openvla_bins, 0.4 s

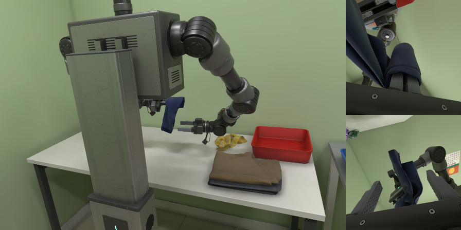R 46 60 1321, -98 -3 17, -17 31 -93, 87. L 5 -72 1319, 98 3 -17, 13 -78 61, 4. Base. Camera 636, -8 -95 -30

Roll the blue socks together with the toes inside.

89 127 135 128 128 128 220 128 128 128 128 128 128 0 128 128 128
